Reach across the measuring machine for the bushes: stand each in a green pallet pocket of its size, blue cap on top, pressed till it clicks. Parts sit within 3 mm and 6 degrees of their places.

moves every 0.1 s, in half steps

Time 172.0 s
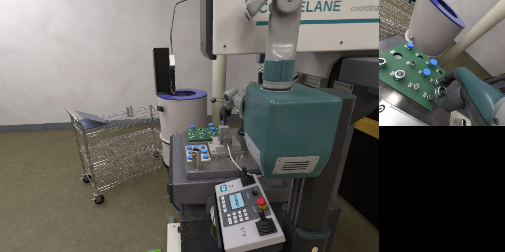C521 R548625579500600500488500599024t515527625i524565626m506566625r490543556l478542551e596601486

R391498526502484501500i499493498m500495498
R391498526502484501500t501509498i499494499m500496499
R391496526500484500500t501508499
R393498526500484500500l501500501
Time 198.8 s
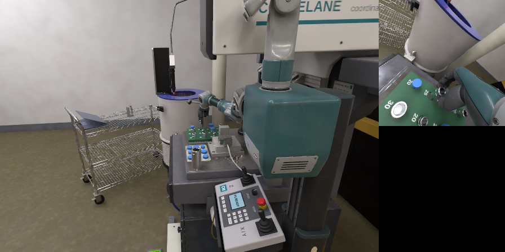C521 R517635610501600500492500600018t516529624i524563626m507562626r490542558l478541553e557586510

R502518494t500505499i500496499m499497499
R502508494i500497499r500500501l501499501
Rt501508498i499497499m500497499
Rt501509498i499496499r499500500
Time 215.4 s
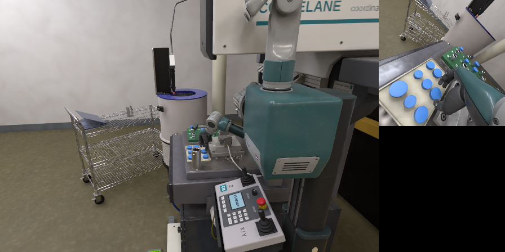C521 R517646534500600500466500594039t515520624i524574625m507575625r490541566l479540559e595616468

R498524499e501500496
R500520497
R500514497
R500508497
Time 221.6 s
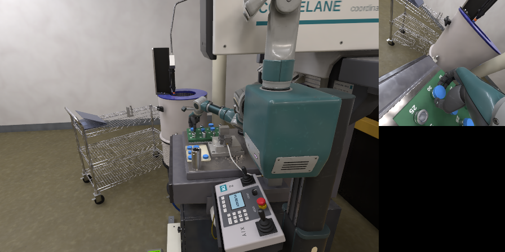C521 R502639592500600500467500594030t514525624i524570626m506570625r489543556l478542551e564596504

Rt500498500i500502500m500502500
Rt500498500i500502500m500502500
Rt500497500i500503500m500503500
hold
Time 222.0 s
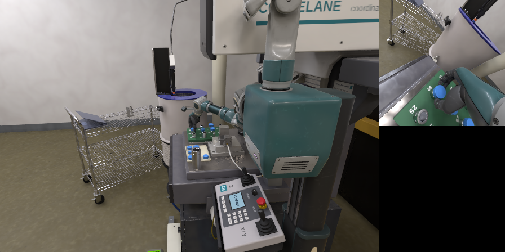C521 R502639592500600500467500594035t514522624i524572626m506572625r489543556l478542551e564596504

Rt500498500i500501500r500500501
Rr500500503l500498504
Rt501499500r500498506l500499503
R501490496r501496505l500498506
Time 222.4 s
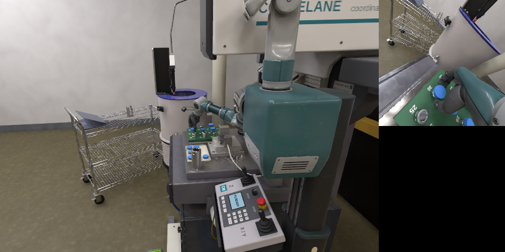C521 R502639592500600500467500594038t514520624i524574626m506574625r490543559l478540554e564596504

R502478491r500498505
R507470472r500499504l501499504
R512470446
R520476419r500500502
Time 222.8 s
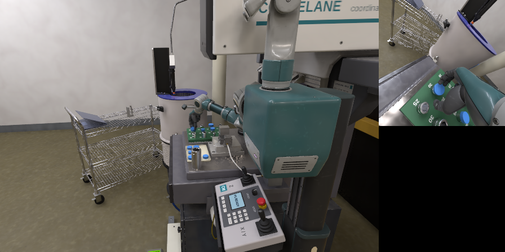C521 R503634586500600500467500595044t515520624i524574626m506584627r490540565l479539559e568597503

R523484399m501493498
R526492389
R524498389m500499500e555532452
R524502392e554526451
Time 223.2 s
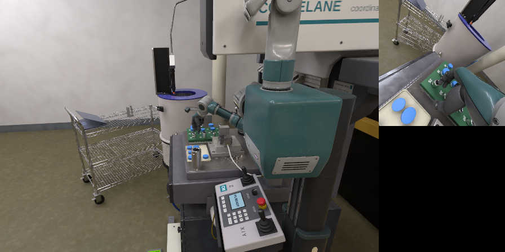C521 R508632564500600501467499595039t515520624i524574626m506574625r490540566l479539559e580605493

R524500392e549524450
R525500390e546524447
R524500389l500500501
R524502389
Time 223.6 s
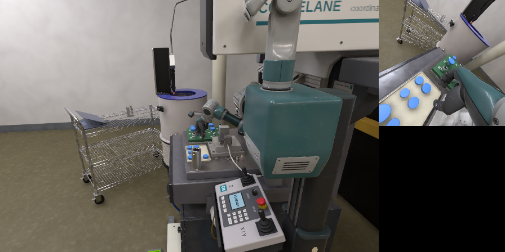C521 R513632542500600501467499595039t515520624i524574626m506574625r490540566l479539560e590610481

R522502390
R521510395
R520520404e538512441
R515534426
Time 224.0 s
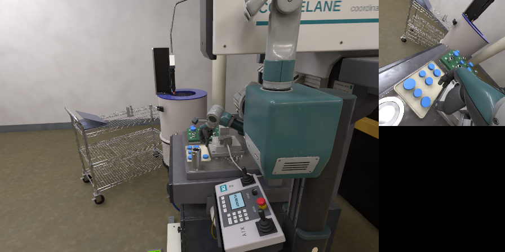C521 R518635522500600501467499595039t515520624i524574626m506574625r490540566l478539560e598614469

R508546458
R501548483
R499542494
R500526497
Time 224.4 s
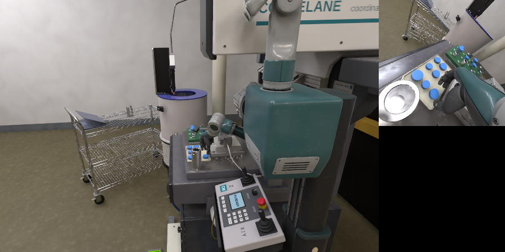C521 R518644519500600500467500594039t515520624i524574626m506574625r490540566l478539560e600615462

R500514497
hold
R498500499
hold
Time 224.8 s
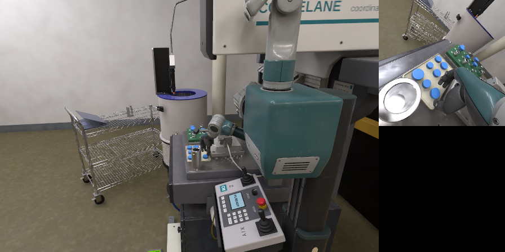C521 R518645519500600500467500594039t515520624i524574626m506574625r490540566l478539560e600616461

hold
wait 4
R497500498
hold
hold
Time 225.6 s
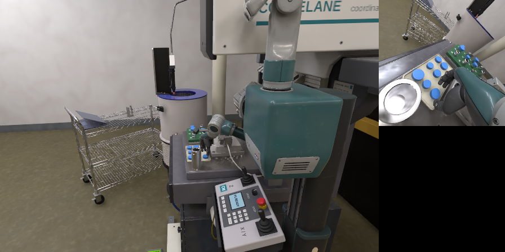C521 R518645519500600500467500594039t515520624i524574626m506574625r490540566l478539560e600616461

hold
R498508499
R497516500
R497524500
R500524500
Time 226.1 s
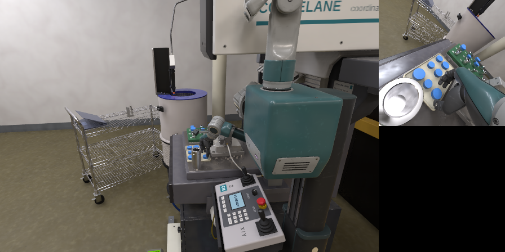C521 R518648519500600500467500594039t515520624i524574626m506574625r490540566l478539560e600616460

R500520497
R500514497
hold
hold
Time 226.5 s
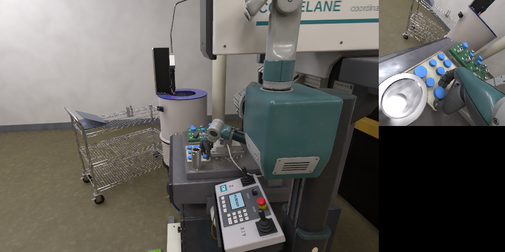C521 R518651519500600500467500594039t515520624i524574626m506574625r490540566l478539560e600617459

R498500499
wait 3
Rt500505500i500494500m500495500
R500500497
Rt500505500i500494500m500495500
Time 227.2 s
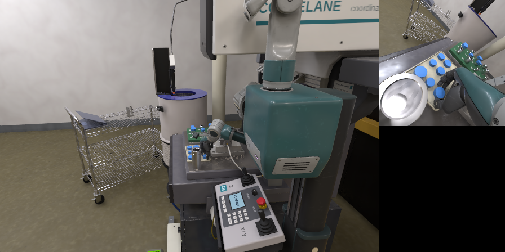C521 R518651519500600500467500594030t515524624i524568626m506570625r490540566l478539560e600617459

Rt500504500i500496500m500495500
Rt500501500i500498500m500499500
Rt500505499i499496499m500498499r500500499l501500499
Rt501510497i499494498m500496498r500500497l501500497
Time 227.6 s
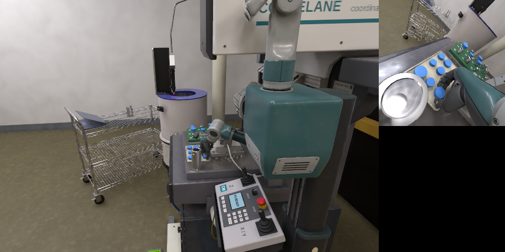C521 R518651519500600500467500594026t515526624i524566626m506567625r490540565l479539559e600617459

R501498498t501513497i499493498m500495498
R501486498r500500497l501500497
R500468497m500494498r500500497l501501497
R498442499e501486528
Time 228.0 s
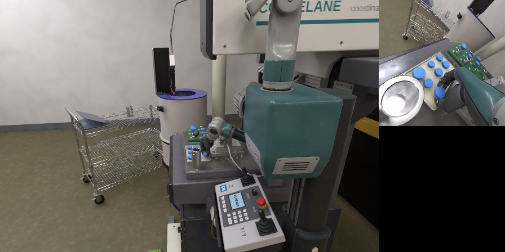C521 R518647519500600500467500594024t515527624i524565625m506567625r490540561l479540555e600617459

R498424499r500500497l500500498e499482540
R499420512r500501497l500500498
R498432529
R499450560
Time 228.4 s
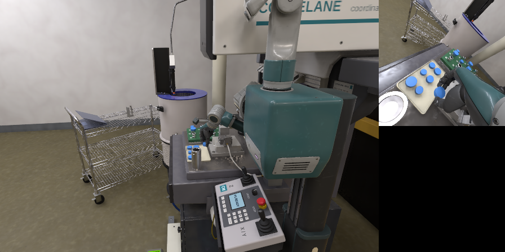C521 R518632523500600500467500594024t515527624i524565625m506566625r490541558l479540553e599613468

R498468587r500501498l500501498
R497484602
R497492607e475478554
R499496608m500495499r499501499l500501499e474476553
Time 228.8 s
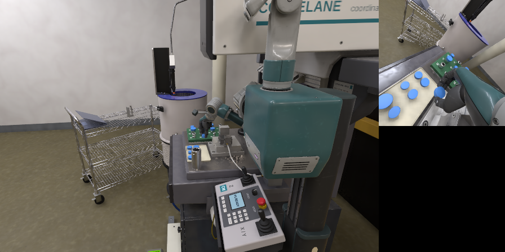C521 R518629544500600499467501594024t515527624i524565625m506566625r490541557l478541551e594610479

R499498608e472474552
R497500607e466476550
R497500607e462472552
R498498610e459470552
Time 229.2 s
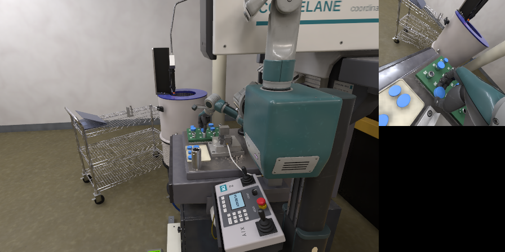C521 R518629567500600499467501594024t515527624i524565625m506566625r490542556l478542551e587604489

R498498610e454466553
R499498608e449464552
R499498608t501510498r500501500e446456552
R500500607
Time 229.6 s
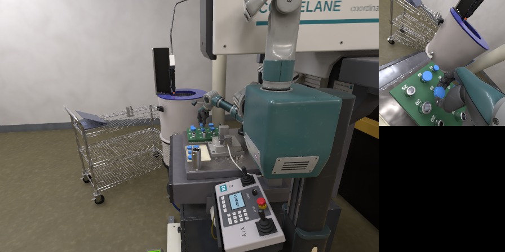C521 R517629589500600499467501594024t515527624i524565625m506566625r490542556l478542551e578597500

R500500604
R500502591i499495499m500496499
R500502574
R502506550t501509498
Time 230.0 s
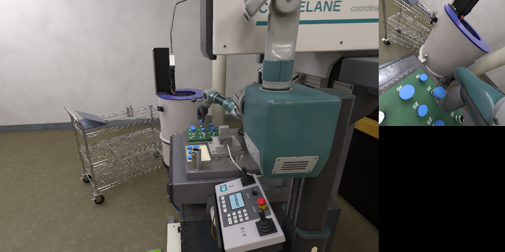C521 R517630607500600499467501594024t515527624i524565625m506567625r490543556l478542551e565586509

R504506531t501508498
R503506512t501507499i499496499m500497499
R502504501503500500500
R501502496t500507499
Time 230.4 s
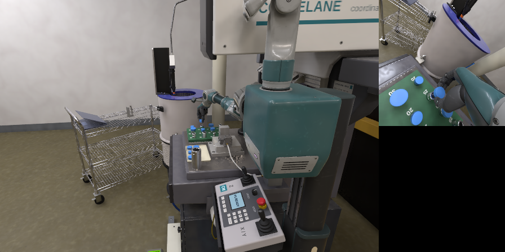C521 R517631610500600500467500594024t515526625i523565625m506567625r490543556l478542551e560583511

Rt500506498i500496499l500500501
Ri500497499m500498499r500500501
Rt500505499l501500501
Rt501507499m500497499r500499502l501499501
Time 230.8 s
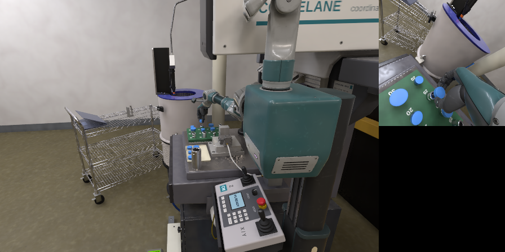C521 R517631610500600500467500594025t515526624i524565625m506567625r490543557l478541552e560583511

Rt501511498i499495499m499495498r500500501
Rt501512497i499494499r500500499l500500499
Rt501512497i499493499m500494498
Rt501511497l500501499
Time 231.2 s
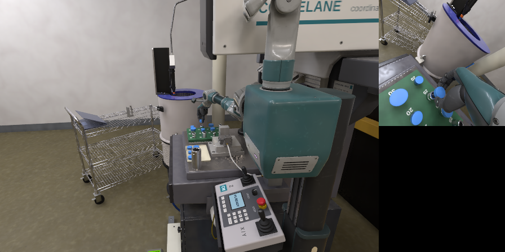C521 R517631610500600500467500594023t515527624i524565626m506566625r490542557l478541551e560583511

R503496492t501509498m500495499r500501499
Rt501508498i499495498m500496499
Rt501507498
R499498494t501506499i499497499m500497499
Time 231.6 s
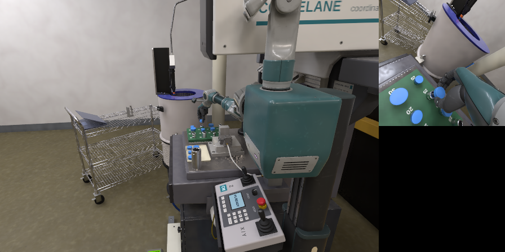C521 R518631610500600500467500594024t515526624i524565625m506566625r490543556l478542551e561583511

Rr500499501l501500501
Rt501511498i499495499m500496499
R499508494
R498524493t501510498r500501499l500500499
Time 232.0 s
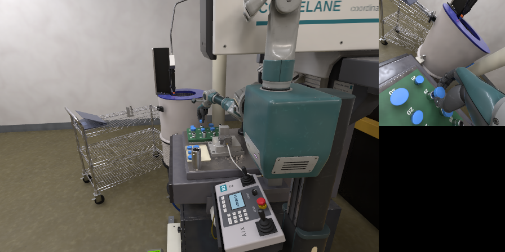C521 R517632610500600500467500594024t515527624i524565626m506567625r490542557l479542552e561584511

R498534493t500508498i500495499
R499526494t500507499m500496499
R502518494t500506499i500496499m500497499l500500501
R502512494t500505499r500499501
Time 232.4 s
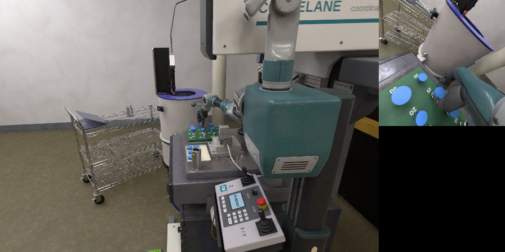C521 R517638610500600500467500594024t515526625i524565626m506566625r490543556l478542551e559585510

R502512494t500505499i499498499m500498499r500499502l501499502
R501510496t500504499r500499503l501499502
R502510494t501503499i499499500m500499500r500499503l501499503
Rt501505499i500497500r500499503
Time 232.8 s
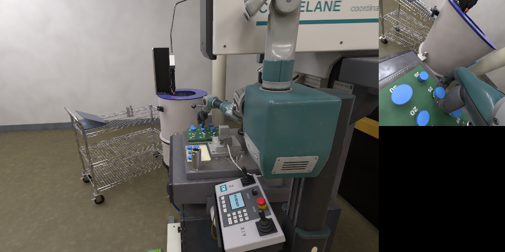C521 R517640610500600500467500594025t515526624i524566626m506567625r490542560l479540554e558586510

Rt501506499m500498500r500499501
Rt501507499m500497499
Rt501506499r500500499l500500499
Rt501504499i499497499
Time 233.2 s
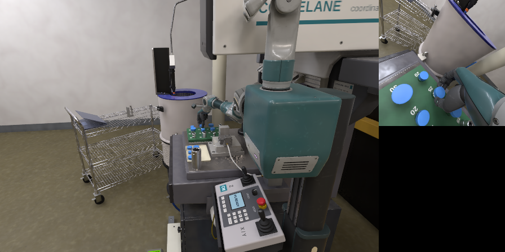C521 R517640610500600500467500594024t515526624i525565626m506567625r490541560l479540554e559586510

hold
Rt500503499i499498499m500498499
Rt500502500i500499500m500499500
Rt500500501i501501500m500501500
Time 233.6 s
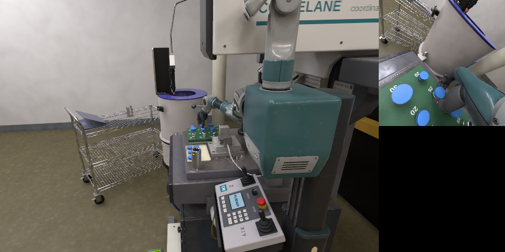C521 R517640610500600500467500594026t515525625i524566626m506567625r490541560l479540554e559586510

Rt500499500i501502500m500502500
Rt500499500i500502500m500503500
Rt500498499i500503500m500503500
Rt500496500i500504500m500504500
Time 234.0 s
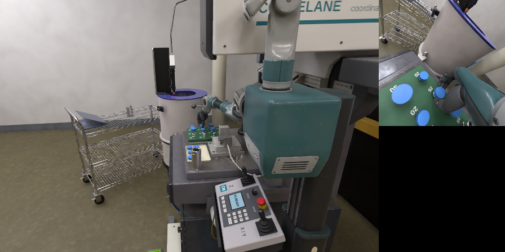C521 R517640610500600500467500594030t515524624i525569626m506570625r490541560l479540554e559586510

Rt500498500i500505500m500502500r500500502l500500502
Ri499503500r500500503
Ri499501500r500500503
R499496494l500500502
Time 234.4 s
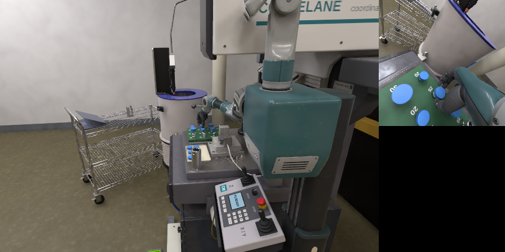C521 R517640610500600500467500594035t515522625i524572626m506572625r490541563l478540556e559586510

R499484492r500500502
R497470485i500499500l500500502
R491464460r500500502
R485466432
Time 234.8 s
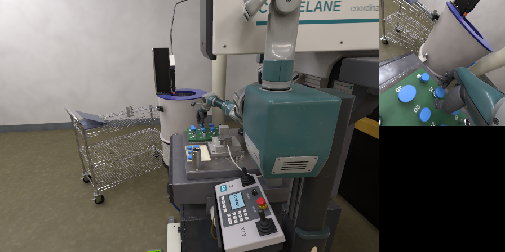C521 R516635605500600500467500594034t515522625i524571626m506572625r490541565l478540558e562587509

R480476406r500499501
R475486389r500499501l501499501e556542465
R472496384e550540463
R470500383e538536464
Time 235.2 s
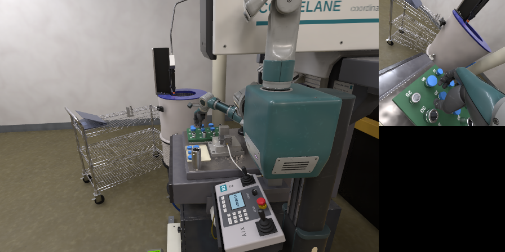C521 R511632584500600501467499595034t515522625i524571626m506572625r490540566l479539559e575596501

R470502383e530534465
R470502383e524530466
R469502384e519528469
R469502384e514526473
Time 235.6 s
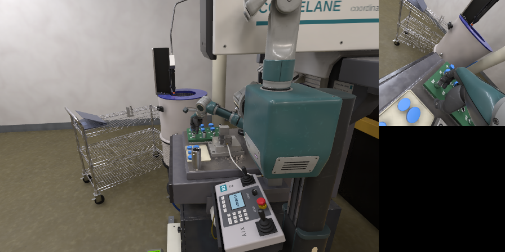C521 R505632561500600501467499595034t515522625i524571626m506572625r490540566l479539559e581603494

R470502383e510524475
R470504383e506522477
R471512388
R474522401
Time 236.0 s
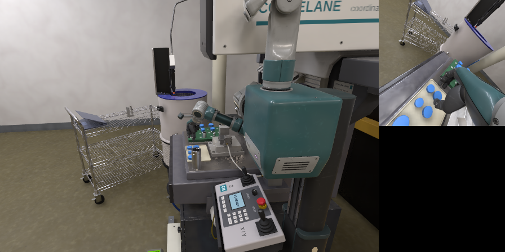C521 R499633539500600501467499594034t515522625i524571626m506572625r490540566l479539559e583608488

R481538430
R490548461
R497548485
R499536494
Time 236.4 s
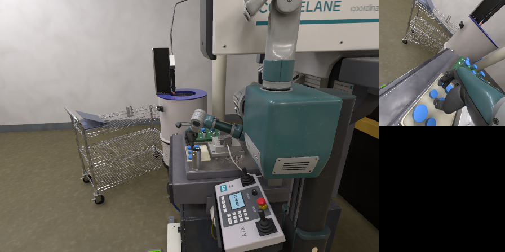C521 R497642532500600500467500594034t515522625i524571626m506572625r490540566l479539559e583612484

R500520497
R500510497
hold
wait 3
R500498500
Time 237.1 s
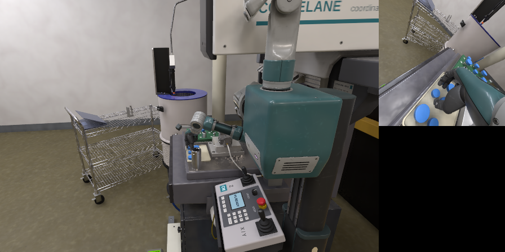C521 R497644532500600500467500594034t515522625i524571626m506572625r490540566l479539559e583613483

R499498502
hold
hold
hold
R502508501
